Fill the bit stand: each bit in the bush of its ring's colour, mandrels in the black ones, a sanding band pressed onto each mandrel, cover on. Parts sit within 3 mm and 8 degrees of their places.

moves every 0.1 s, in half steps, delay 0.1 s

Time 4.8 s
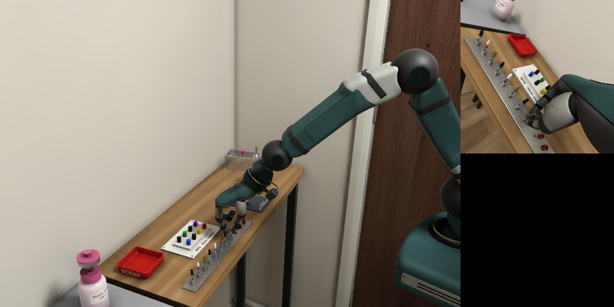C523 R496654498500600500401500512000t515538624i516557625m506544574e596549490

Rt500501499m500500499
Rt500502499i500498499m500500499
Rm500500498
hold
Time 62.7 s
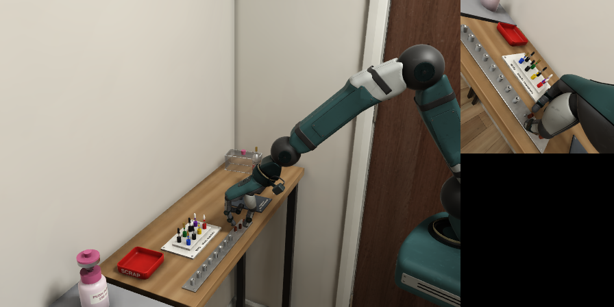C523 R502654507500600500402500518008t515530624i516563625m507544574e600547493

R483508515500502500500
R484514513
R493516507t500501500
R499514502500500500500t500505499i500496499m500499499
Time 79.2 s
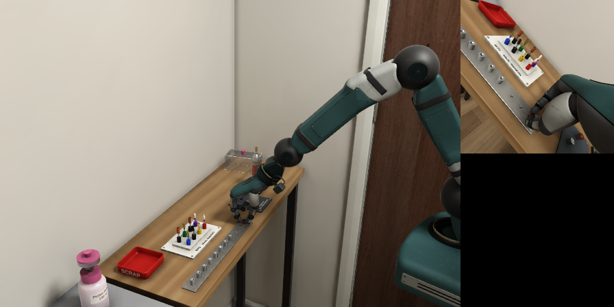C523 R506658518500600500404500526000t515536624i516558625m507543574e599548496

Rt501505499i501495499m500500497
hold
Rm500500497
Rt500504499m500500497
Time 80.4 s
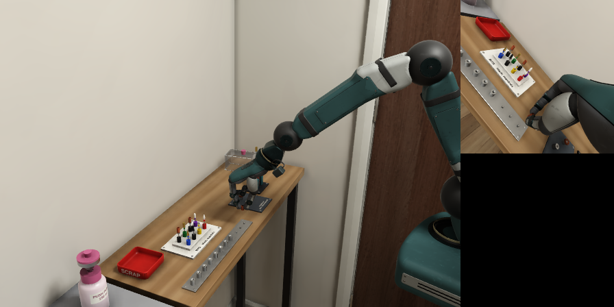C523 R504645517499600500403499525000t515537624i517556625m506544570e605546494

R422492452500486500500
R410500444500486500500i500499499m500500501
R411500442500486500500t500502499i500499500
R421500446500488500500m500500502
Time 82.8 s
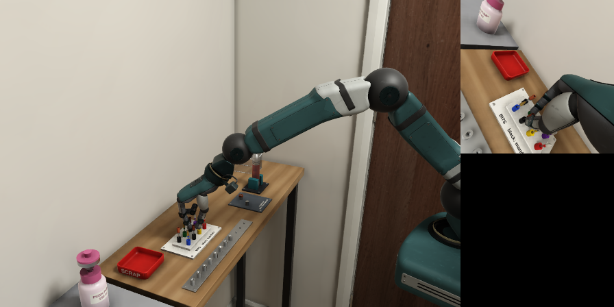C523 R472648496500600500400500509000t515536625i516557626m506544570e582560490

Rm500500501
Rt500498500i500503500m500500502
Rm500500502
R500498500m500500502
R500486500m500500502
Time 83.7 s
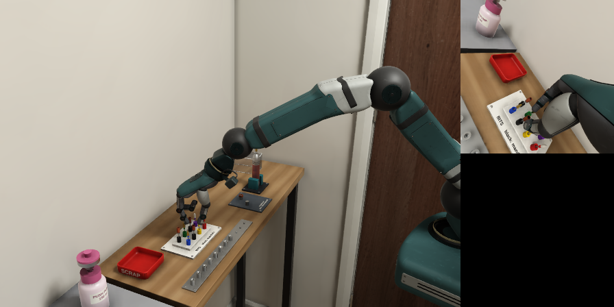C523 R472644496500600500400500509011t515528625i515565626m506544574e583558490

R498490506500502500500
hold
hold
hold
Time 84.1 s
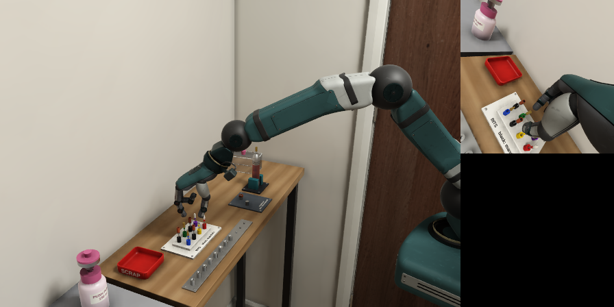C523 R472641497500600500400500509016t515525625i515568626m506544574e584558491

Rt504501500i500505500m500500501
Rt528515497i500521499m499502517
Rt547534485i503549491m497527545
Rt546552468i508562477m495578544
Rt520559457i510546476m499605507
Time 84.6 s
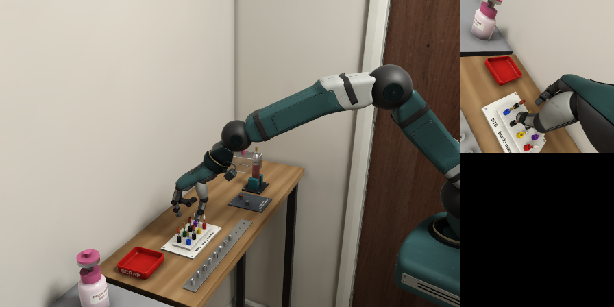C523 R472641497500600500400500509016t543538622i515592625m505547596e584558491

Rt495548463i508523483
Rt487528478i505509492
Rt492510493i501499502m501507494
Rt497494505i495480517m500483512
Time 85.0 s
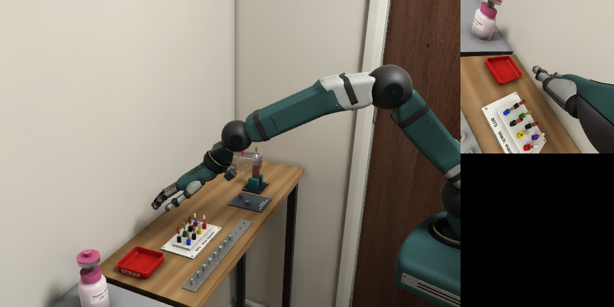C523 R472641497500600500400500509030t562600576i526639601m504650605e584558491

Rt493478513i490448527m499429519
Rt481465512i493422520m501400486
Rt467458501i497435508m503420459
Rt466458497m502464457
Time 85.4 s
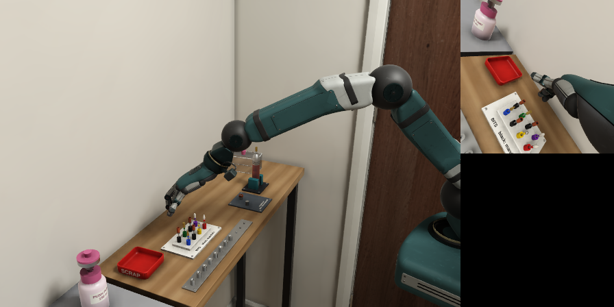C523 R472641497500600500400500509000t558589585i517590628m504579621e584558491

Rt469458496i500486497
Rt471457492i499492498m500498493
Rt473458490i499493498m500500496
Rt476460494i498497499m500501497
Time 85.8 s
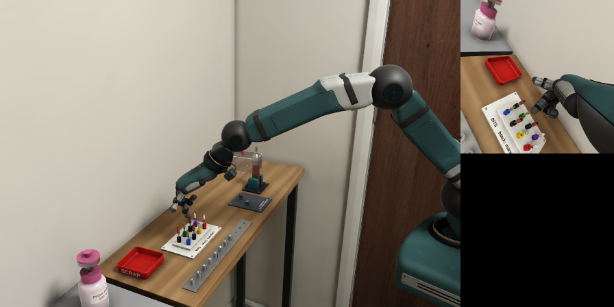C523 R472641497500600500400500509000t551587590i515559627m506544578e584558491

Rt475455509i497510501m500500499
Rt473443525i495529500m500500499
Rt476431532i495539496
Rt471405535i496534494
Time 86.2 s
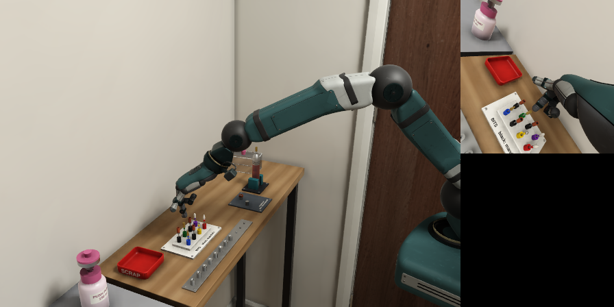C523 R472641497500600500400500509000t553589588i513573628m506544576e584558491

Rt466395537m500499499
Rt464404531
Rt451452511i501502500
Rt485485498i502500501
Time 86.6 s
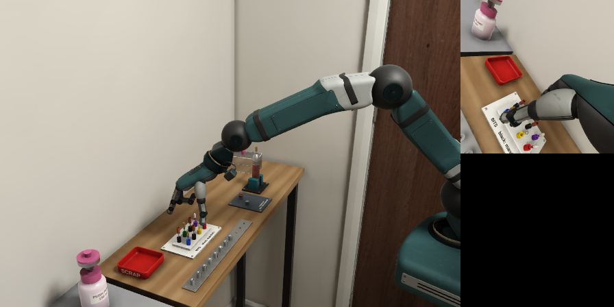C523 R472641497500600500400500509058t539502625i510606623m506543575e584558491

Rt500496499i503502500m500500501
Rt528520500i505508497m500499515
Rt551553488i507524487m498529545
Rt547581468i509529481m497582543
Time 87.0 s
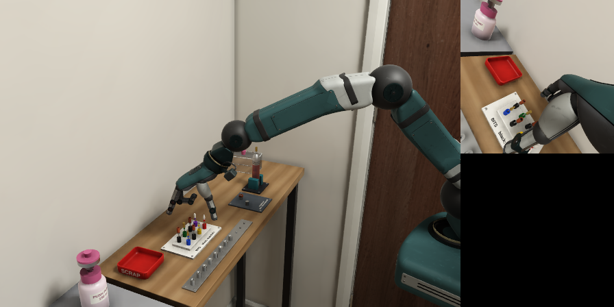C523 R472641497500600500400500509068t532493624i514609622m506542579e584558491

Rt511589454i508526480m499602513
Rt484565463i507514487m501576485
Rm501532482
Rt487509497i501498502m500506494
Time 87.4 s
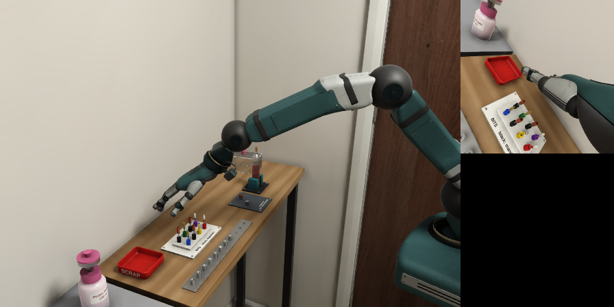C523 R472641497500600500400500509035t573590581i524641601m504640614e584558491

Rt495494506i495477519m499481511
Rt492479512i491445529m499433515
Rt482466511i492426522m501405483
Rt470458501i497432507m503423457
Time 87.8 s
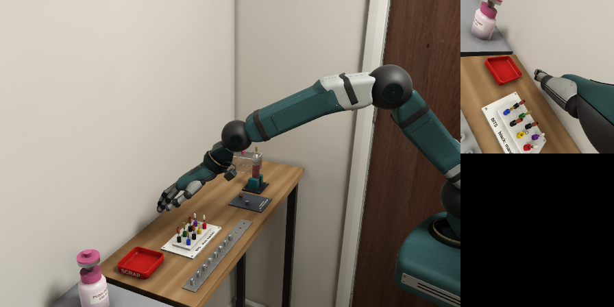C523 R472641497500600500400500509011t557592584i520618618m503620622e584558491

Rt471464493m502465457
Rt480476492i501487497
Rt491492495i500496499m500498493
Rt497498497i501496499m500500495
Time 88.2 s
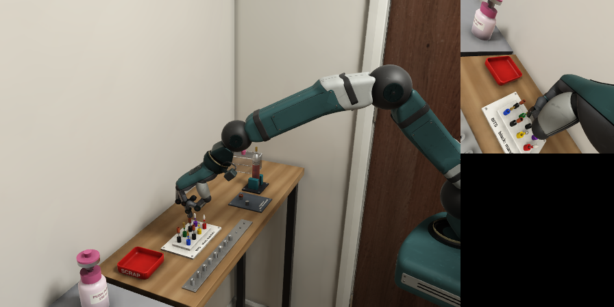C523 R472641497500600500400500509000t526547584i517552626m506544579e584558491

R500504500t499499499
R502510497t499498499m500500498
R504516493500498500500
R504516493
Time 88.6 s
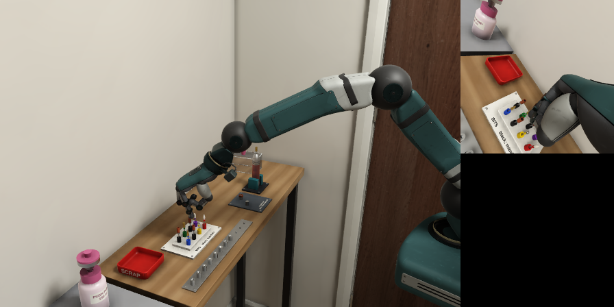C523 R472642497500600500400500509000t522545581i517549625m506544574e584558491

R503514495
hold
R501506498
R500510500
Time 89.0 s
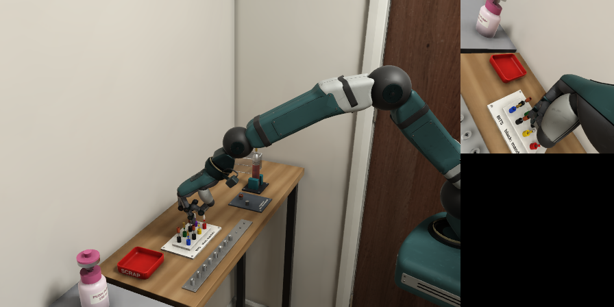C523 R473644496500600500400500509000t522544581i518548625m506543574e583558490

R500516500
R500520500
R503526499
R503530499i499501500
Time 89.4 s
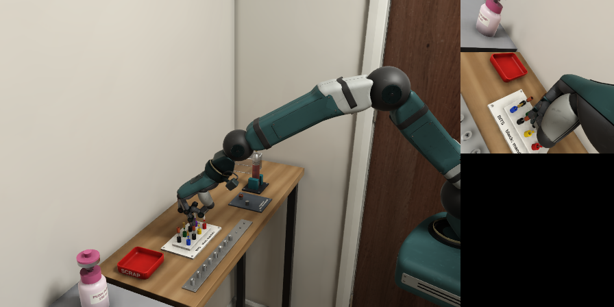C523 R472646496499600500400499509000t522544580i518547624m506543574e583559490

R503532502
hold
R506524502i499505502
R506512502
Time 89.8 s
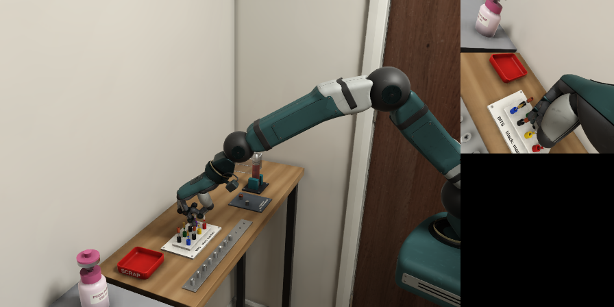C523 R472646496498600500400498509000t522544580i518543622m506543574e582559490

R505500503
R503488502
R493484500i499504501
R476488493500498500500i500501500
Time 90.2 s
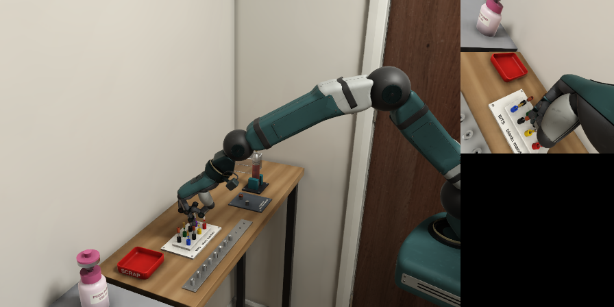C523 R473646496500600500400500509000t522544580i517549625m506543574e583559490

R462500489i500499500
R457504488500496500500
R465502491
R480500494
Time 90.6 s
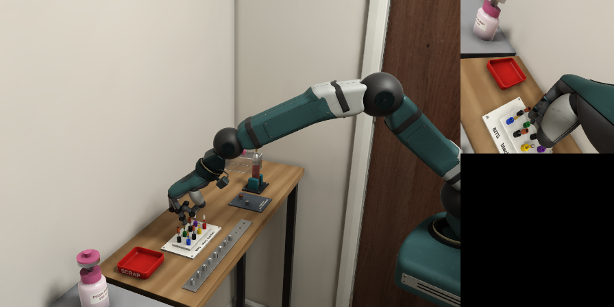C523 R466645494500600500400500507000t522544580i517548624m506543574e578563490

R491504496
R496508499
R500516500
R502522501
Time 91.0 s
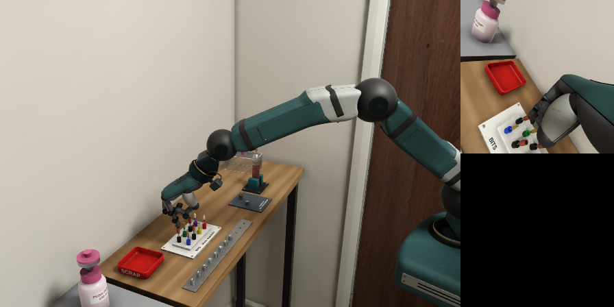C523 R463645493500600500400500506000t522544580i517548625m506543574e576565490

R502524501
R502528501
R503530499i500501500
hold
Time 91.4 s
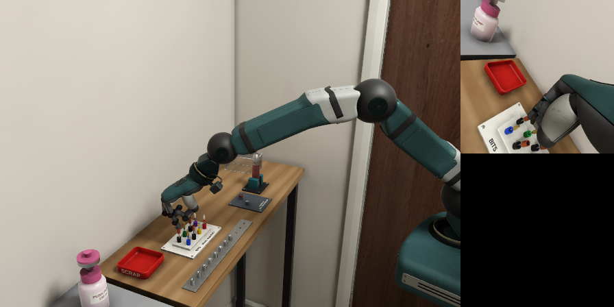C523 R463647493498600500400498506000t522544580i518546624m506543574e575565490

R504522501i500501501
R504510501
R504498501
R503486502
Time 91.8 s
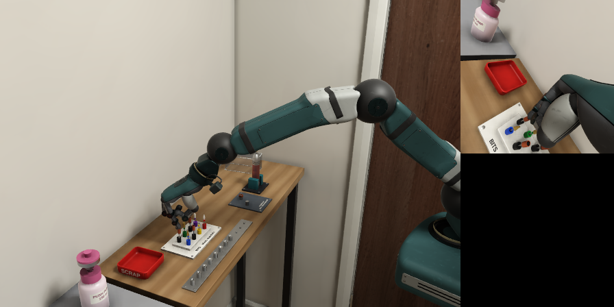C523 R463647493499600500400499507000t522544580i518545623m506543574e576566490

R508482513500502500500i500501500
R518488534500506500500i499502501
R525498548500508500500i499501501
R526502554500508500500
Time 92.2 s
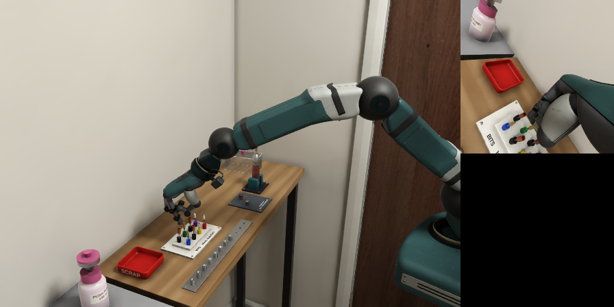C523 R465644496500600500400500508000t522544580i518547624m506543574e577564491

R523502545500508500500
R514500529
R507504514
R503510507
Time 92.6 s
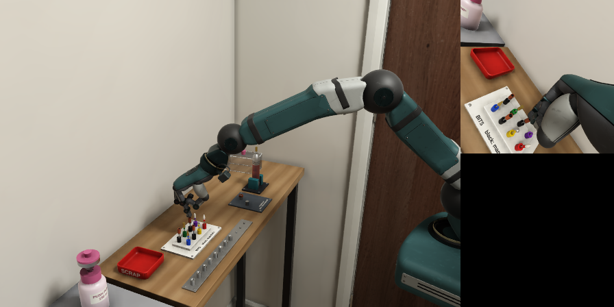C523 R469645504500600500401500514000t522544580i517546624m506543574e580561493

R501516503
R502522501
R502524501
R502530501499500497500
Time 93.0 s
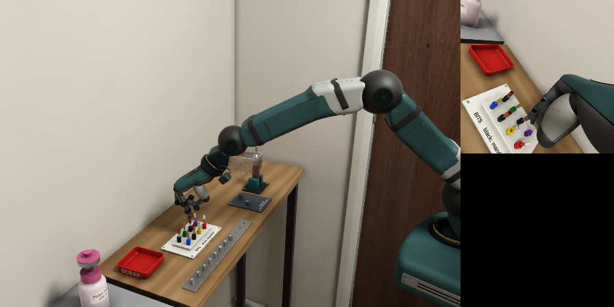C523 R469646505499600500401499514000t522544580i518545623m506543574e580561494

R502530501
R504530501i500503501
R504524501
R503512502
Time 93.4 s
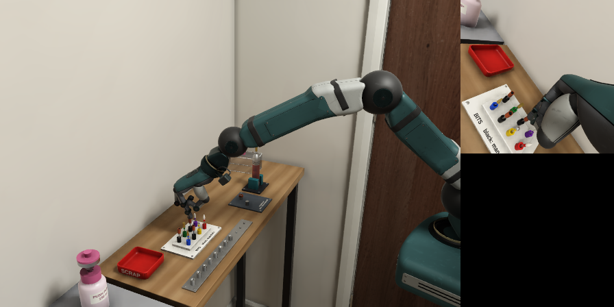C523 R469647505498600500401498514000t521543581i518543623m506543574e580562494

R503498502i499505502
R503488502i499505502
R512482508500502500500i498506502
R527486521500504500500i499502501
